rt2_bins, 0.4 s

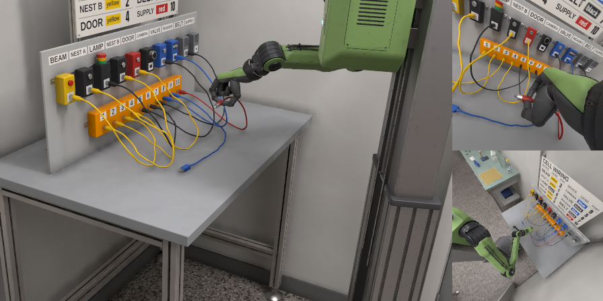R 376 -316 148, 23 7 -97, 83 -53 16, 1, tips 18 36 106, 18 58 108, 7 45 62, -10 43 55. Base. Camera 250 1232 676, 6 -92 -40, -99 -9 6

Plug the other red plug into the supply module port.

0 128 45 149 84 137 78 255 128 128 128 128 127 128 128 128 128 128 128 128 128 128 128
